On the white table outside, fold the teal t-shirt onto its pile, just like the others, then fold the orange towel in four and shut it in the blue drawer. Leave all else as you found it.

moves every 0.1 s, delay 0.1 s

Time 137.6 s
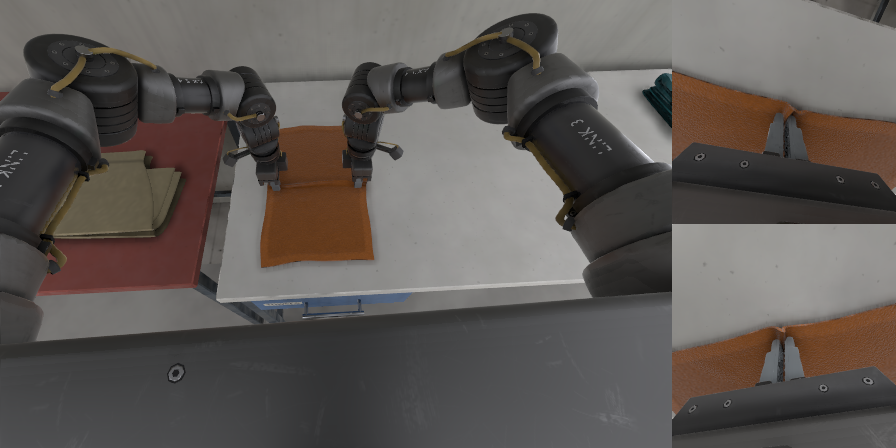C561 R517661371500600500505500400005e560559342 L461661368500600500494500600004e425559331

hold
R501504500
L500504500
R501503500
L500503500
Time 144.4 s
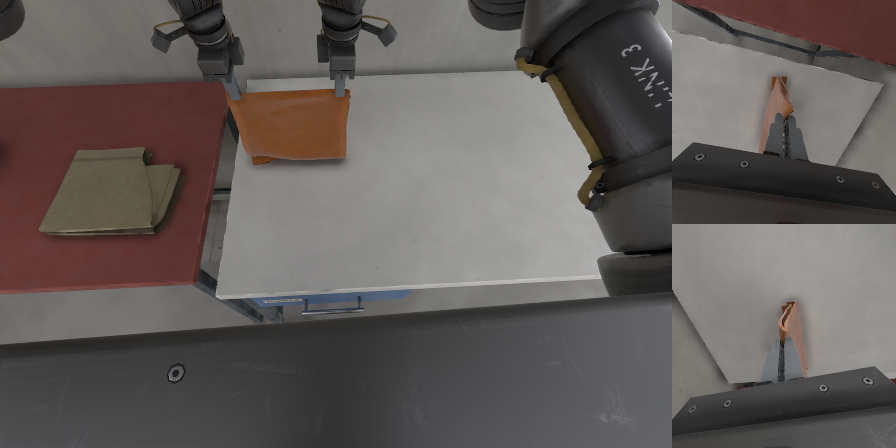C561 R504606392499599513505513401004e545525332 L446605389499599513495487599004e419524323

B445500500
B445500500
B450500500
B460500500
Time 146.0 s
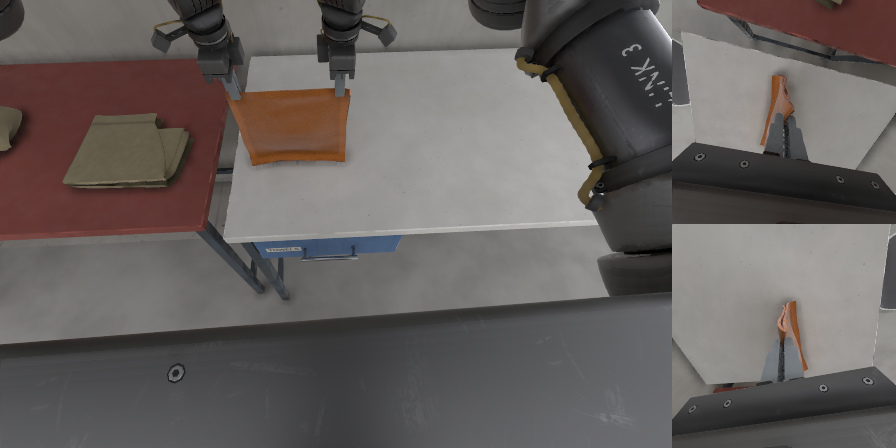C561 R504605393499599514506514401004e544525336 L446605390499599514495486599004e419524326

hold
hold
hold
hold
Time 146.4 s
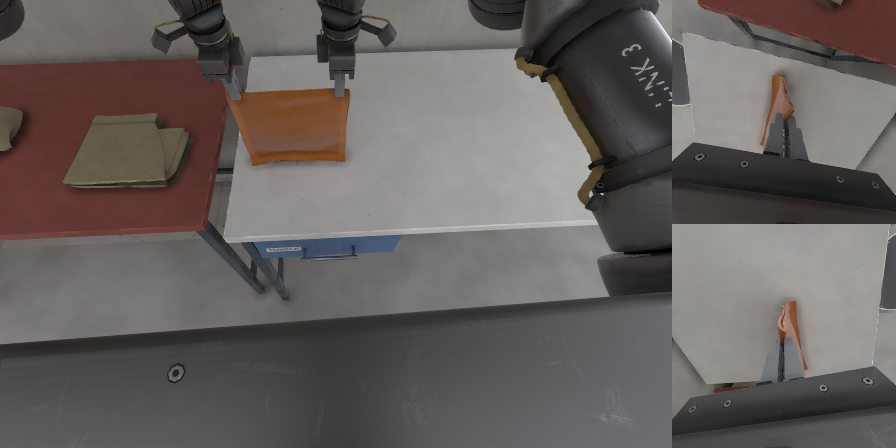C561 R504605393499599514506514401004e544525336 L447605390499599514495486599004e419524327

hold
hold
hold
hold
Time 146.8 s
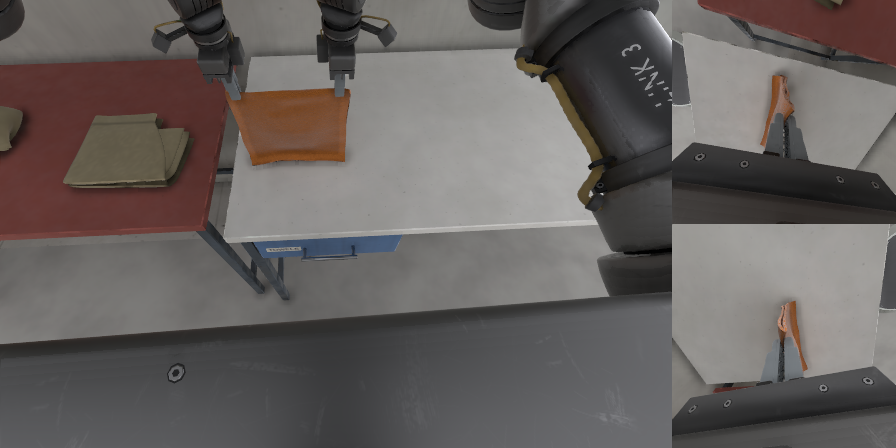C561 R504605393499599514506514401004e544525336 L447605390499599514495486599004e419524327

hold
hold
hold
hold
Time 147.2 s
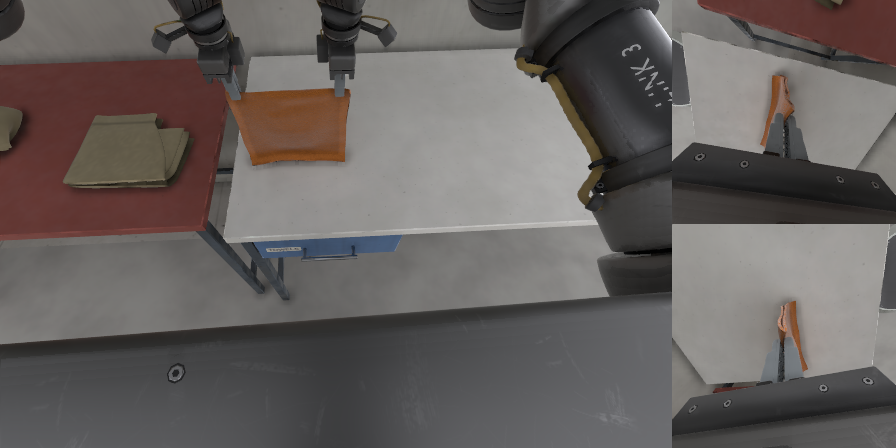C561 R504605393499599514506514401004e544525336 L447605390499599514495486599004e419524326

hold
hold
hold
hold
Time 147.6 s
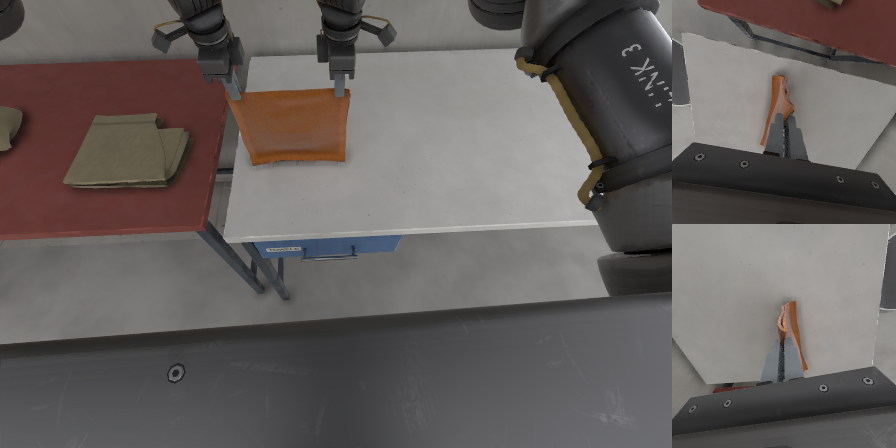C561 R504605393499599514506514401004e544525336 L447605390499599514495486599004e419524326

hold
R501499497 L500499497
R501499493500500500500 L500499493500500500500
R501500489499500500500 L500499489
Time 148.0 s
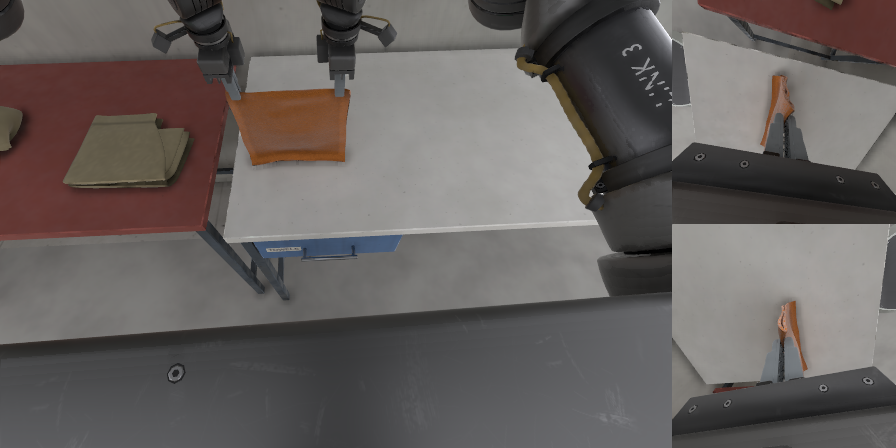C561 R504605392499599514506514401004e545525336 L447605389499599514495486599004e418524326

R501500486 L500500486499500500500
R501499483499500500500 L501500483
R501499480 L501500480498500500500
R502499476498500500500 L501500476498500500500e487492494
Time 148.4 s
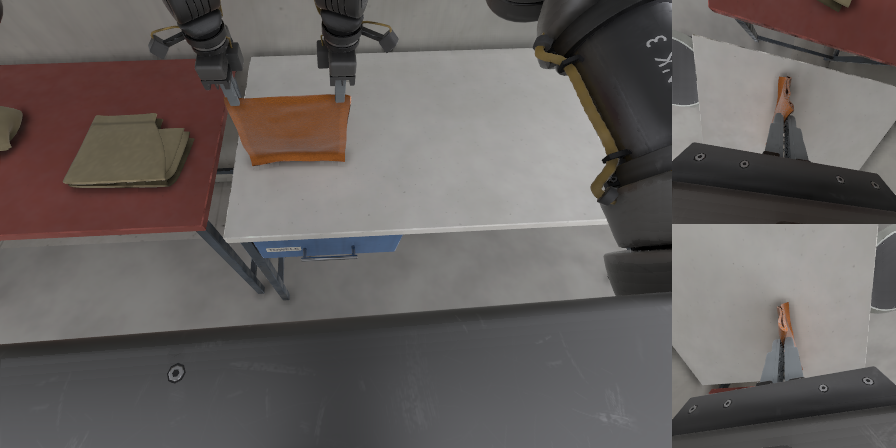C561 R504605388499599513506513401004e549524337 L447605385499599513495487599004e414523325

R502500473497500499500e513488498 L501500473498500500500e487488492
R502500472e512488498 L501499471498500500500e487489492
R502500471498500499500e513493499 L501499471497500500500
R502500471497500500500e513495500 L501499471
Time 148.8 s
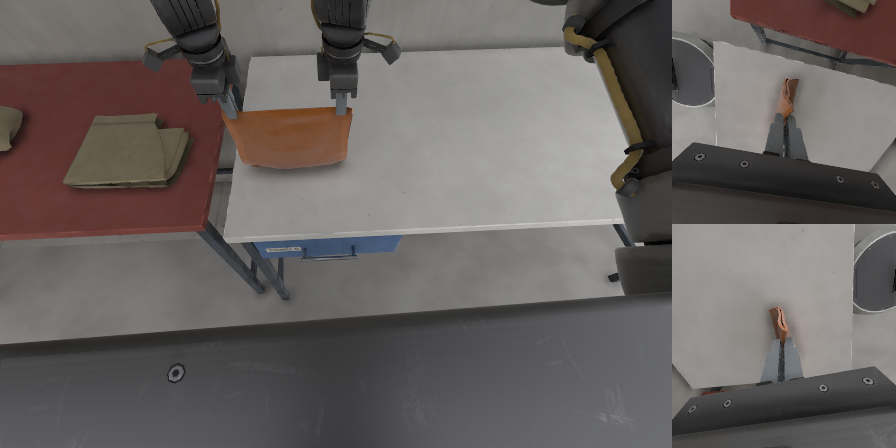C561 R505605376499599510506510401004e555520336 L447605373499599510495490599004e408519322

R502500471497500500500e510491498 L502500471497500500500
R502499472498500500500e508488496 L501500472
R502499471498500500500e507491497 L501500471497500500500e491493493
R502500470497500499500e507495499 L501500471e493488492
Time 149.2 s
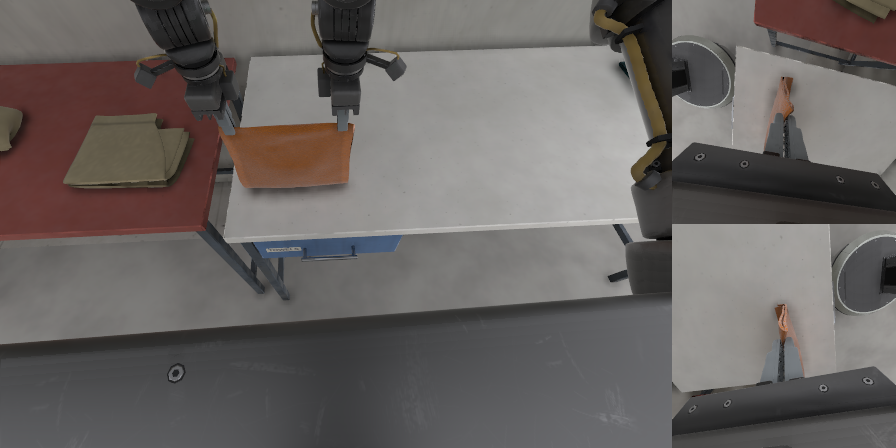C561 R506605364499600507506507400004e560516336 L448605361499600507495493600004e403518319

R502500471497500499500e506497500 L501500471497500500500e494490493
R502500472497500500500 L501500471497500500500
R501500473497500500500 L501500473497500500500
R501500474 L501500475
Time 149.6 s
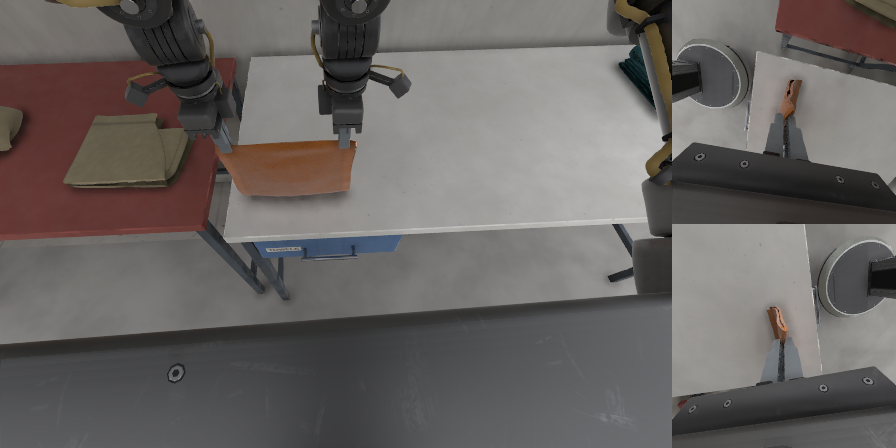C561 R506605353500600504506504400004e563515335 L449605349500600504495496600004e400514317

R502500477498500499500 L501500478498500500500
R502499481498500500500 L501500481498500500500
R501499485498500500500 L501500484498500500500
R501500489 L501500488
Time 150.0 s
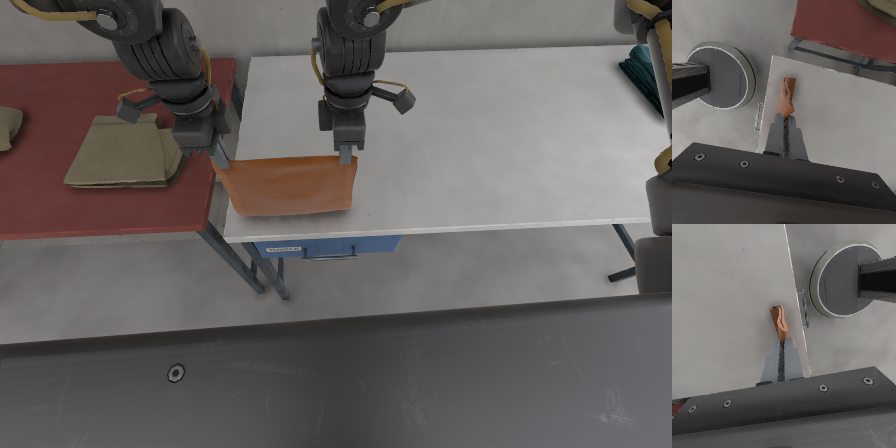C561 R507605344500600502506502400004e564514335 L449605341500600502495498600004e397514315

R501501492 L500500492
R500502497 L500502497499500500500
R500504503 L500504503
R500506508 L499507507
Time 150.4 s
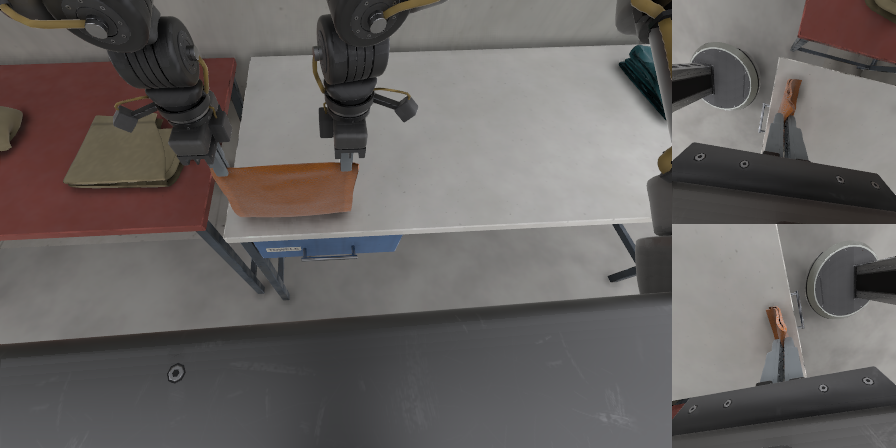C561 R507605340500600501506501400004e565515336 L449605337500600501495499600004e396514315

R500508511501500500500 L499508511501500500500
R499511513 L499510513
R500513514501500500500 L499512514502500501500
R500515517502500500500 L499515517e508508507
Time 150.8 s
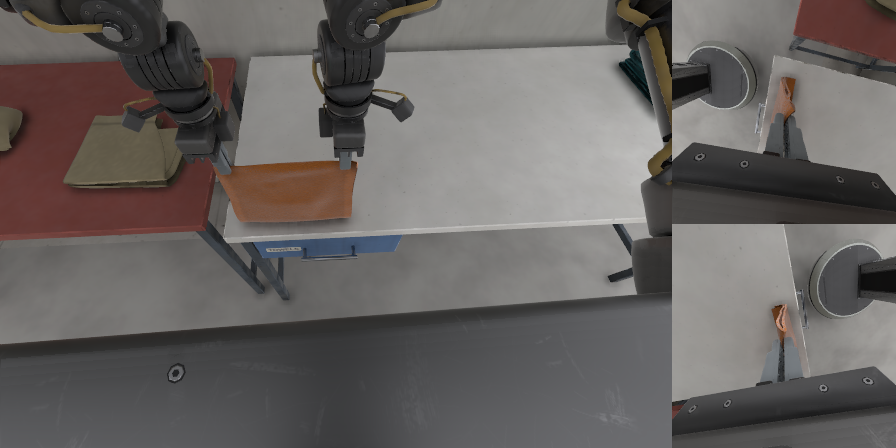C561 R507608344500600501506501400004e564517336 L449608341500600501495499600004e397517316

R500516519 L499516520502500500500e506508506
R499518521502500500500 L499518521502500500500
R499518522503500500500 L498519521503500500500
R499519522503500500500 L498519522503500500500e505519508
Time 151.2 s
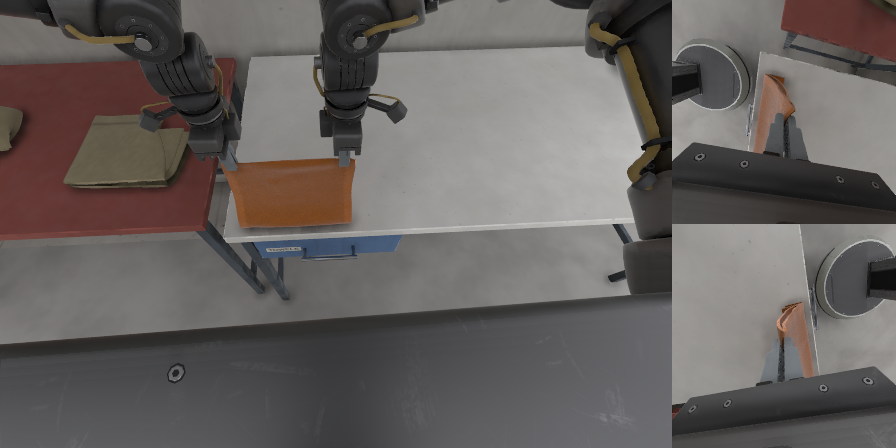C561 R506615352500600504505504400004e562522338 L449615348500600504495496600004e399521319

R499519522502500500500 L499519522503500500500e505520508
R499519522503500500500 L499519522
R499519523503500500500 L499519522503500500500
R499520522503500500500 L498520522503500501500
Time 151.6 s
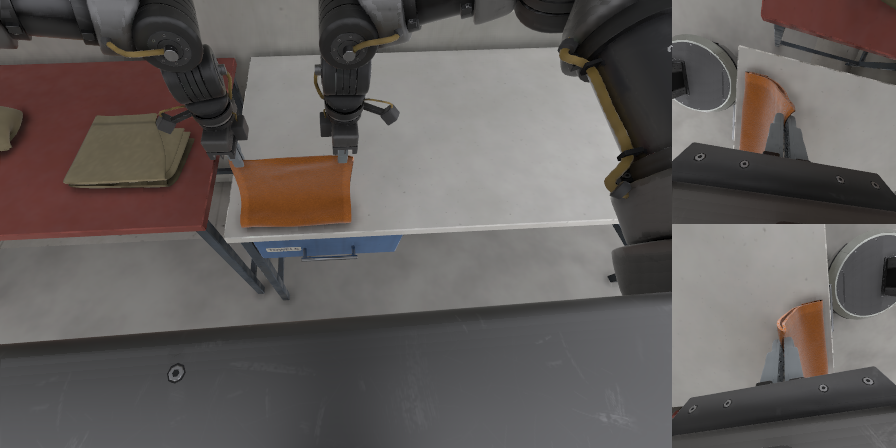C561 R506623361500600507505507400004e559528339 L448624358500600507495493600004e402529323

R499520522503500500500 L498520522503500501500
R500519522503500500500 L499519522503500500500
R499519522503500500500 L499519522503500500500
R499520521503500500500 L499520522503500500500
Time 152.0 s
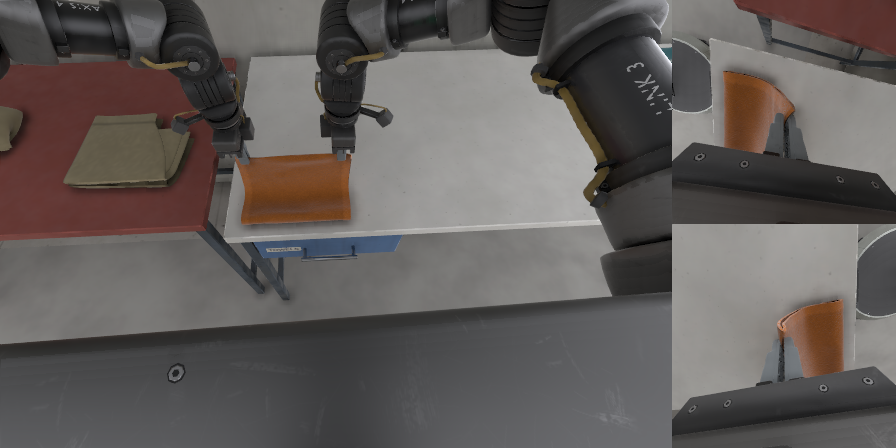C561 R505631369500600510505510401004e555535340 L448631366499599510495490599004e406535325

R499520522503500500500 L498520522503500500500
R499520522503500501500 L499520521503500500500
R499520522503500501500 L499520521503500501500
R499520521503500500500 L499520521503500501500
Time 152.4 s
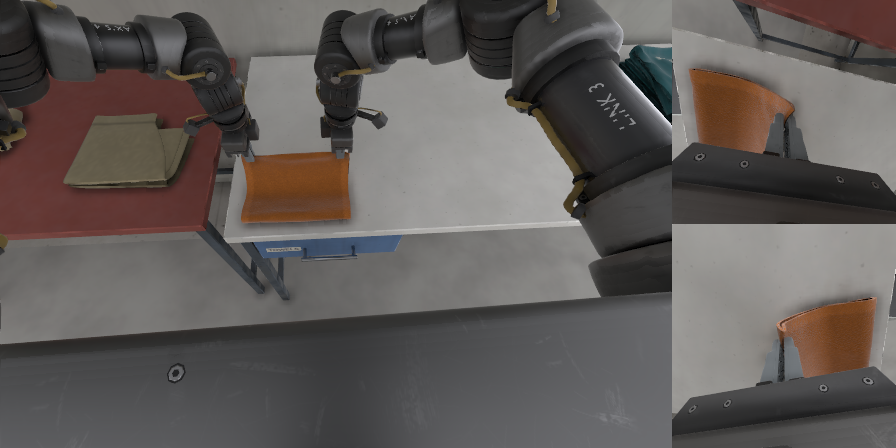C561 R505639378500599513505513401004e551542340 L447639375500599513495487599004e410542328

R499520521503500500500 L499520521503500500500
R499519521503500500500 L499519520503500500500
R499518519503500500500 L498518519503499500500
R499516517503500500500e489523496 L499516517503499500500
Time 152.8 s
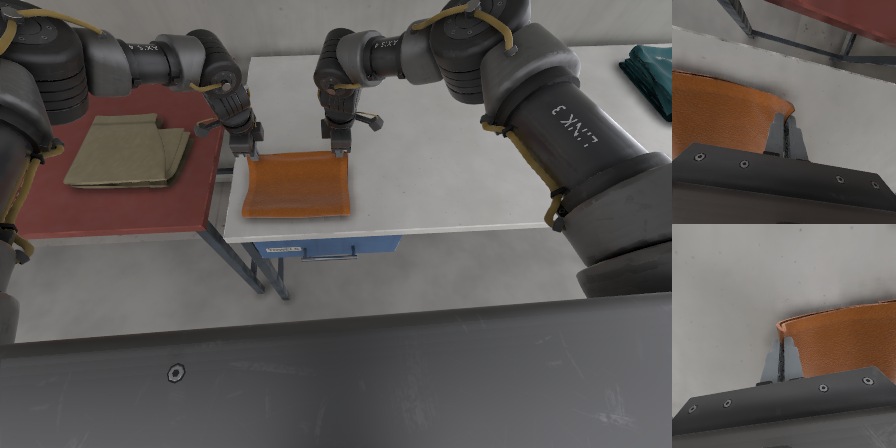C561 R504649388499599516505516401004e545551339 L447649385499599517495483598004e416550329

R499515515e489524495 L499514515503500500500
R500513512502500500500e490521495 L500512512e512510502
R500510511502500500500 L499510511502500501500
R500507509502500500500 L499507508
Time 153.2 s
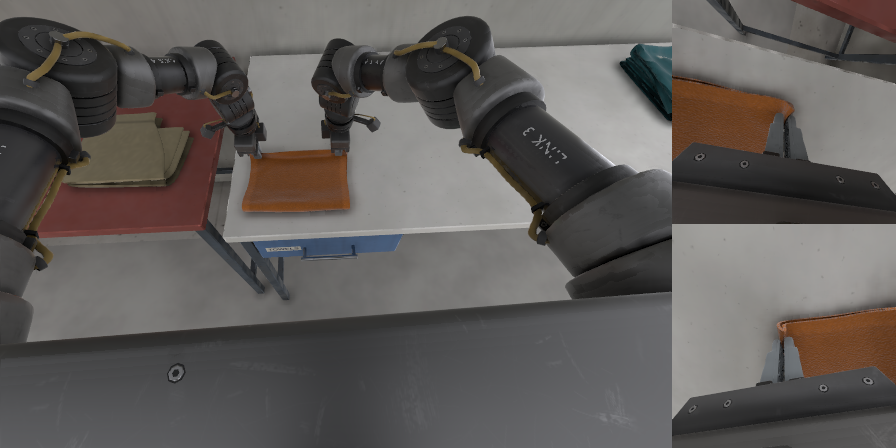C561 R504654394499598519505519402004e540559337 L446654391499598519495481598004e421555330

R500506506 L500507505
L500503504501500500500
hold
hold
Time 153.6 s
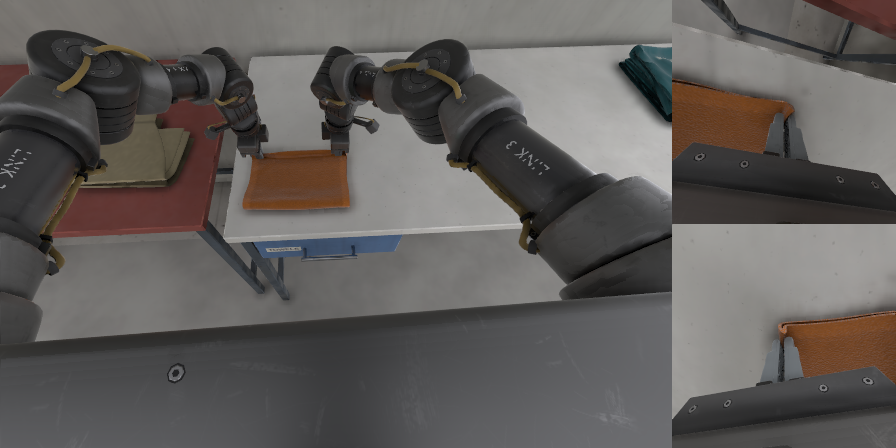C561 R504657397499598520506520402004e537564336 L446658394499598520495480598004e425559331

hold
R500497501501500500500 L499496501
R500493502 L499493502501500500500
R500489503 L500489503
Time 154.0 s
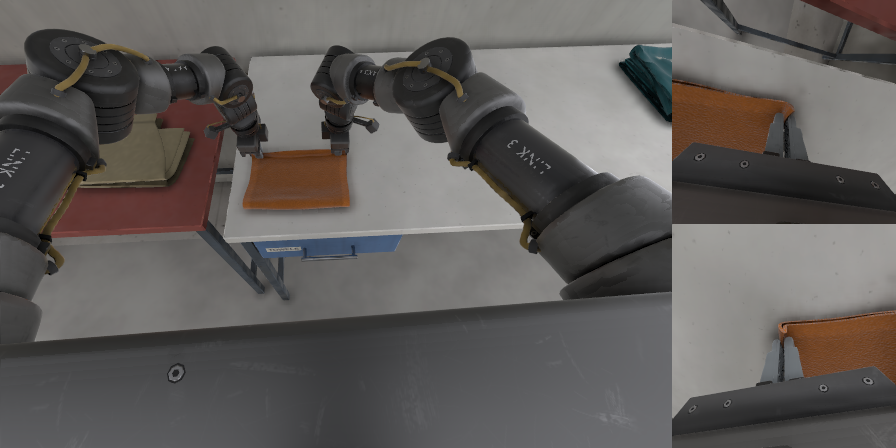C561 R504657397499598520506521402004e537563336 L446657394499598521495479598004e424558331

R500486504501500500500 L500486503501500500500
R500482505502500500500 L499481504501500500500
R500478505 L499479504502500500500
R500475506502500500500 L500475506
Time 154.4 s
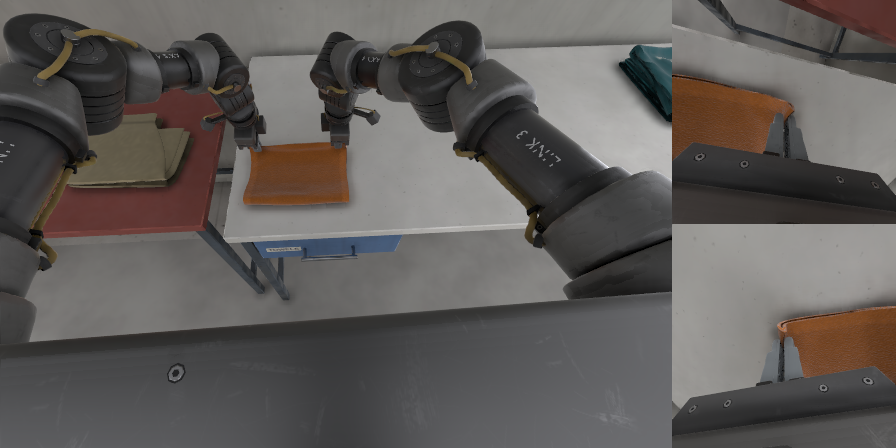C561 R504650399499598522505522403004e538559337 L446650395499598522495478597004e423554331

R500472507502500500500 L500472507502500500500
R500470507502500500500 L499469507502500501500
R500468508503500500500 L499468507502500501500
R500468508 L500468508502500500500
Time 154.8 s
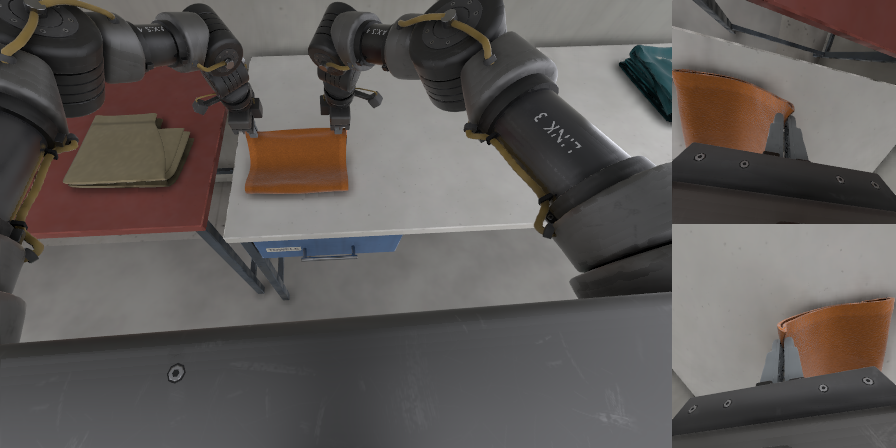C561 R504640401498597524505524403004e540551338 L446641398499597524495476597004e422547330

R500469508502501500500 L500469508503500500500e499477498
R500469508503501500500 L499468508
R500468508503500500500 L499468508502500500500
R500469507502500500500 L499468508502500500500
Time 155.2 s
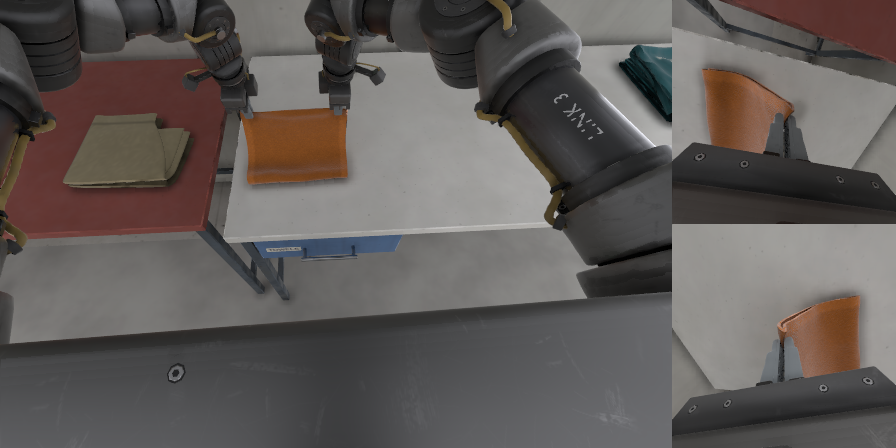C561 R503627404499596527505527404004e541543338 L446627401499596527495473596004e422538330

R500469508502500500500 L500468507503500500500
R500468508503500500500 L499468507
R500468508503500500500 L499469508502500501500
R500469508 L500470507502500501500
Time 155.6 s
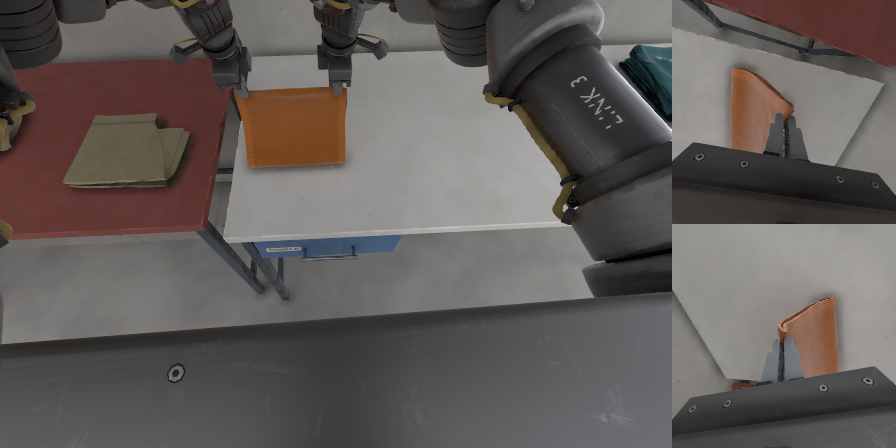C561 R503612408498595531505531405004e540536337 L446612405499595530495470595004e422531329

R500470508502500500500 L500470507503500500500
R500474506502500500500 L499473506502500500500
R499477505502500500500 L498477506502500500500
R500481505502500500500 L499481505
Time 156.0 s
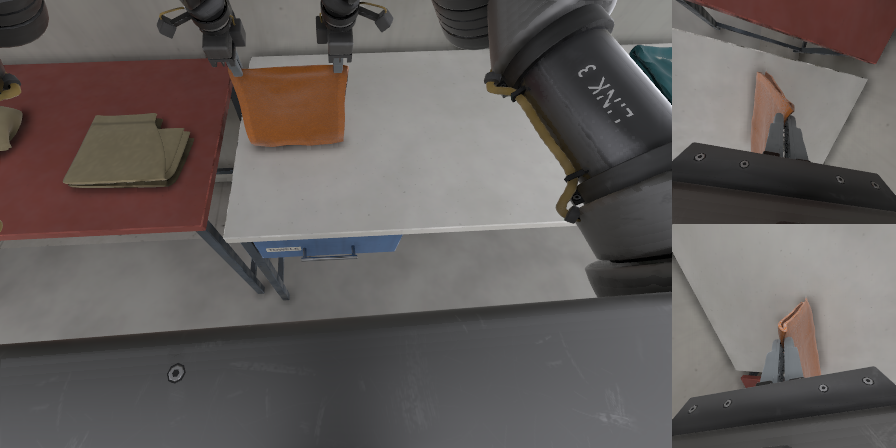C561 R503601411498595533505533406004e537530335 L445601407499595532495467594004e424525328

R501483505 L500484504
R501487504 L500487503501499501500
R500491502501500499500 L500490502
R500495501 L499495501501500500500
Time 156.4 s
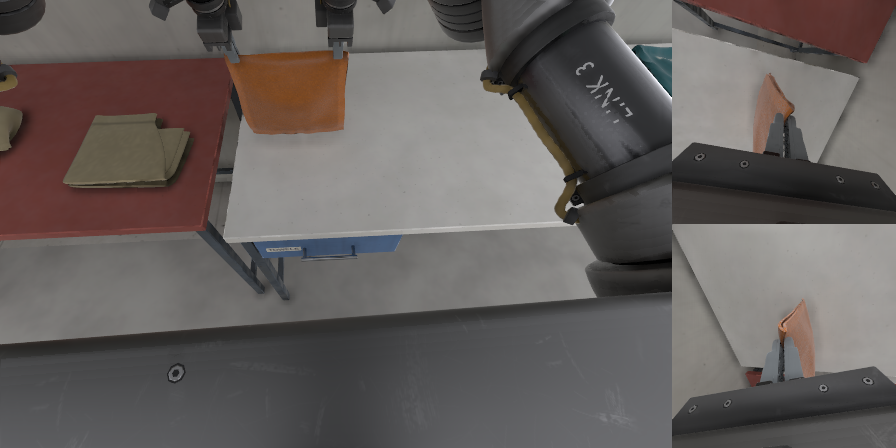C561 R503595412498594534505534406004e534528334 L445595409498594534495466594004e426522327

hold
hold
hold
L500499500
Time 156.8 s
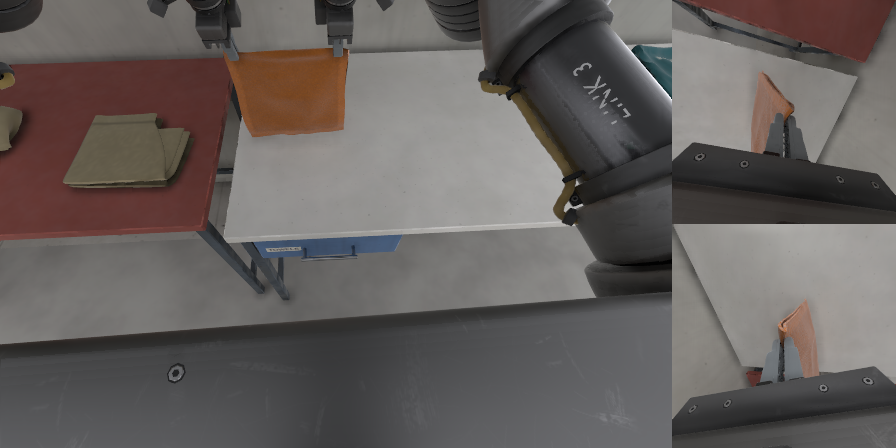C561 R503594413498594534505534406004e534527333 L445594409499594534495466594004e426521327

L500499500
hold
hold
hold
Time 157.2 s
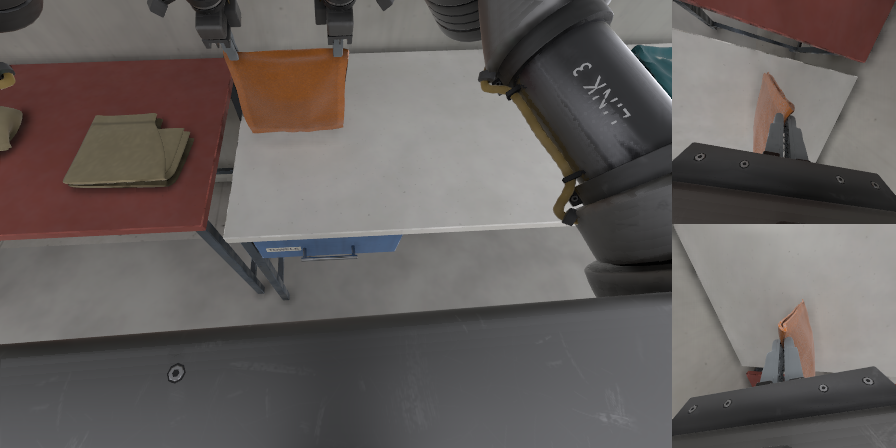C561 R503594413498594534505534406004e534527333 L445594409499594534495466594004e426521327

hold
hold
hold
hold
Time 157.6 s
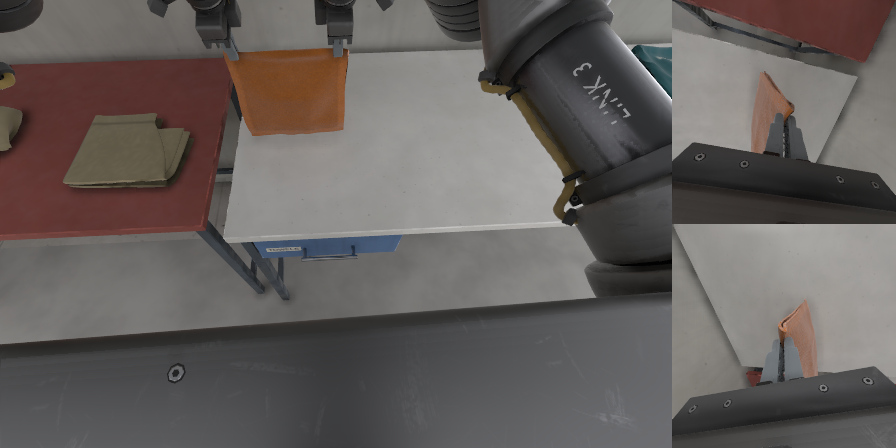C561 R503594413498594534505534406004e534527333 L445594409499594534495466594004e426521327

hold
hold
hold
hold
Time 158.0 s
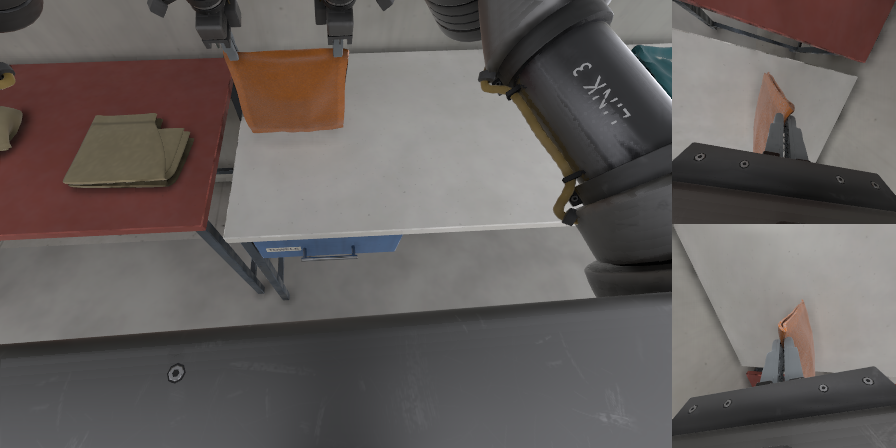C561 R503594413498594534505534406004e534527333 L445594409499594534495466594004e426521327

hold
hold
hold
R500503499501501500500 L500502499
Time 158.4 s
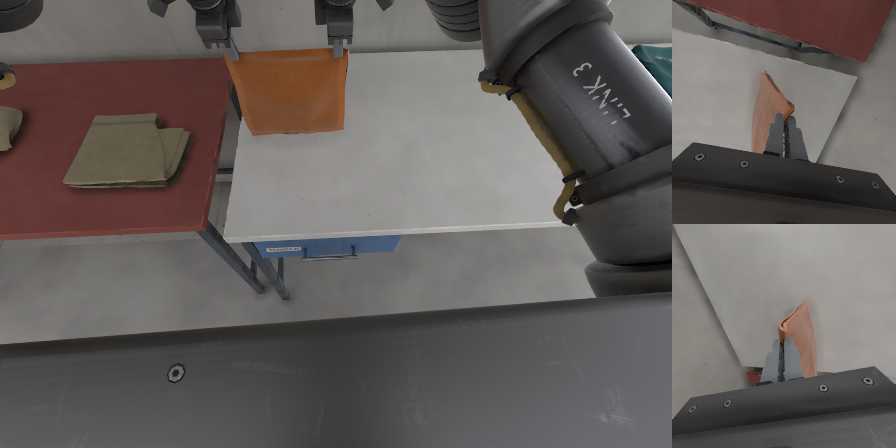C561 R503594413498594534505534406004e534527333 L445594409499594534495466594004e426521327

R501507496501501501500 L501506497501500501500
R501511494 L501510495
R501513492 L501513492
R501515489501500500500 L500515489501500500500
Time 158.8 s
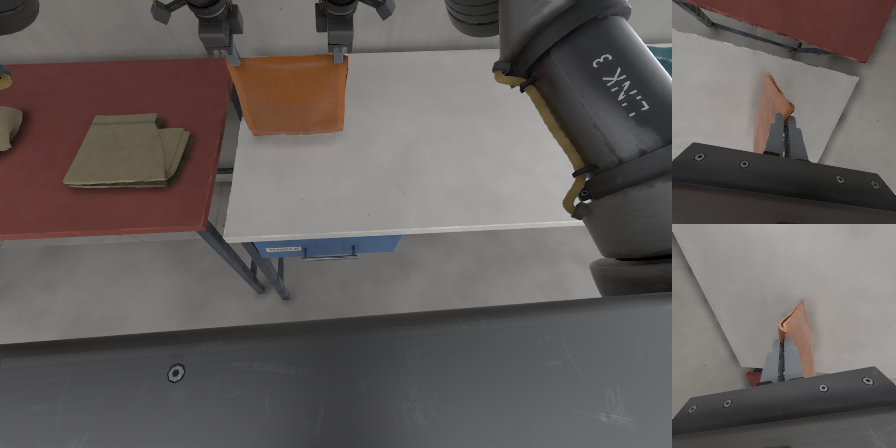C561 R503597411498594535504535406004e538527334 L446597408498594535495465594004e424522327

R500515485 L500516485502500500500e481500497
R501514480502500500500 L500515480
R502512476502500500500e528500506 L501512475502500500500
R503509472503500500500 L502509471502500500500
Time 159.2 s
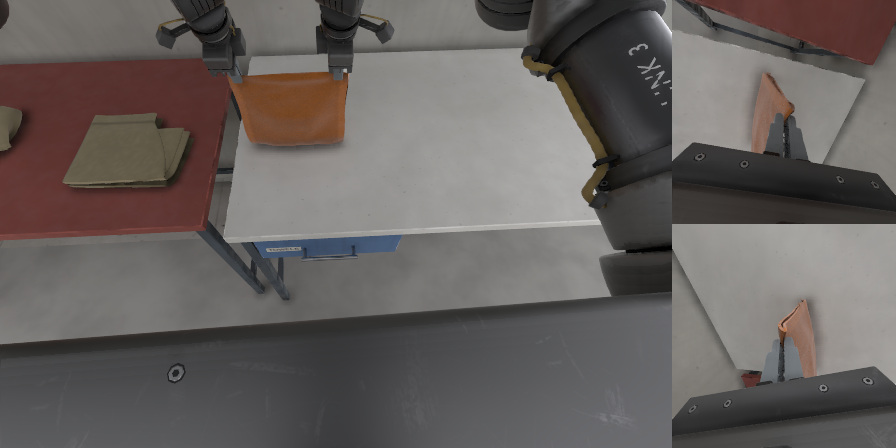C561 R503603405498593536504536407004e547526337 L446603402498593536495464593004e417522326

R502509469 L502508469503500500500
R502509469502500500500 L501509470
R501511472502500500500 L501510472502500500500
R501513473502500500500 L501512473502500500500
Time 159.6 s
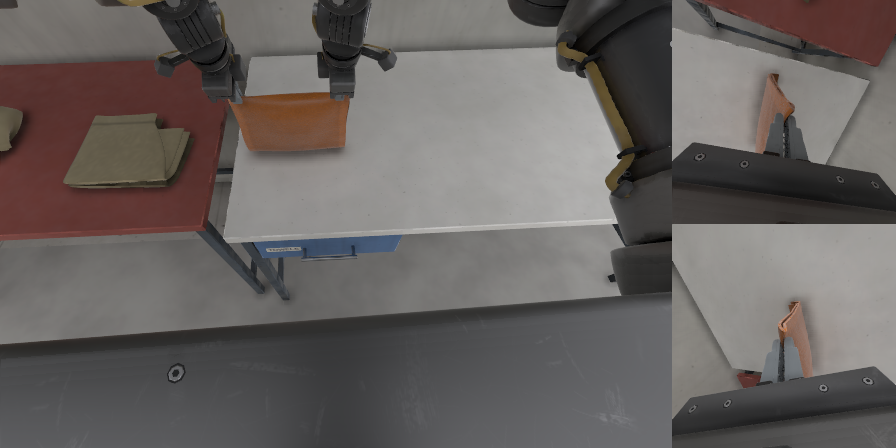C561 R504607392498592540504540408004e557526339 L447607389498592539495460592004e407522323

R502515473503500500500 L501514474503500500500
R502514474503500500500 L501515474e491503497
R502515475502500500500 L501516474502500501500
R502516475502500500500 L501516475503500501500
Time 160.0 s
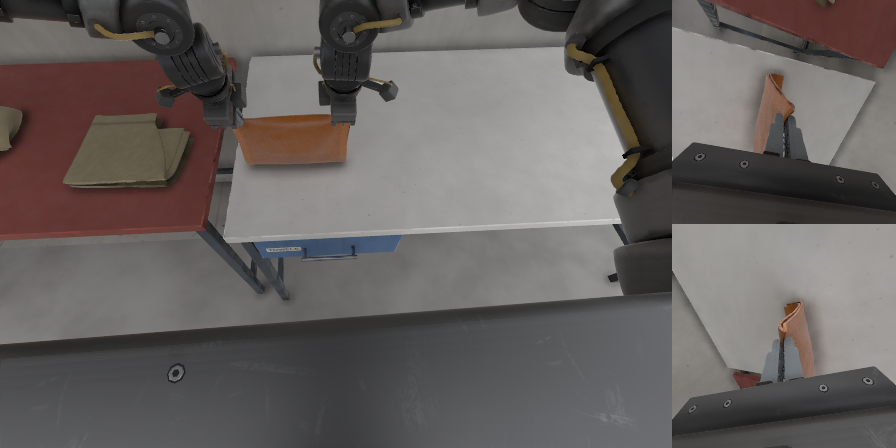C561 R505613381497590543504543410004e561527339 L447613378498591542495458590004e401524321

R502517474503500500500 L501517475503500500500
R502518475503500500500 L501518476502500500500
R501519476503500500500 L501519475502500500500
R501519477 L501519476503500500500
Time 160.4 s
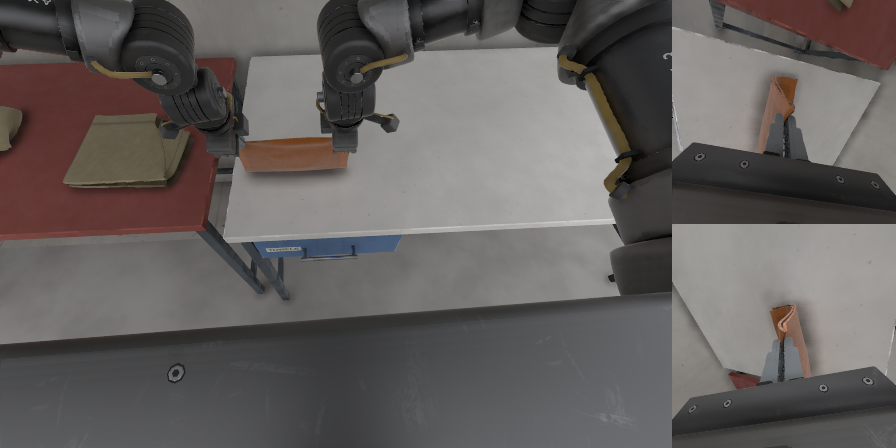C561 R505621370497589546504546411004e561531340 L448620367497589546495454589004e399527321

R502520477502500500500 L501520476503500501500
R502521476503500500500 L501522477503500501500e505512505
R502523477503500500500e481507499 L501523477503500500500
R501523478503500500500e475501497 L501522478503500500500
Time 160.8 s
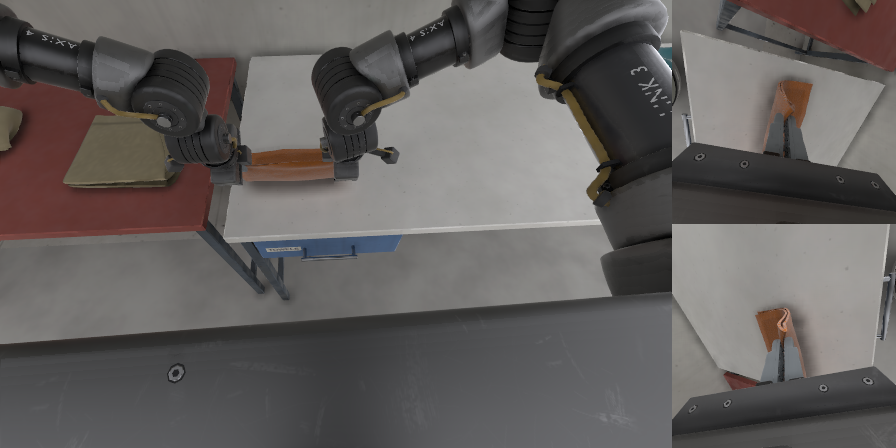C561 R506629361497587549504549413004e558536341 L448629358497587549496451587004e399532322

R501523478503500499500e478510498 L501524478503500500500
R501524479503500499500e479518498 L501524479
R502526479503500500500 L501526479503500501500
R502526481503500500500 L501526481503500501500e507534504
